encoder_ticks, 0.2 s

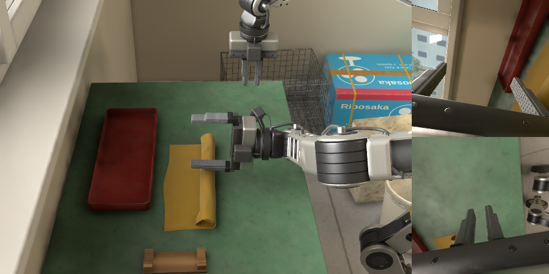R joints 103 33 -109 77 -76 81 -58, 534 -193 893, 0 0 -100, -99 -16 0, 18. L joints 85 13 -122 88 -7 -88 34, 619 77 896, 99 16 2, 2 0 -100, 110. Torso joints 331. Base. Camera 440 992 1631, 14 -78 -61, -99 -17 0
3225,2420,807,2919,1182,2971,1384,18,3020,2195,657,3047,1970,1046,2430,110,331,0,0,2048

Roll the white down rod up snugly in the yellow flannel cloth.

3225,2420,807,2920,1182,2972,1384,18,3020,2197,652,3106,1969,986,2428,110,330,0,0,2048
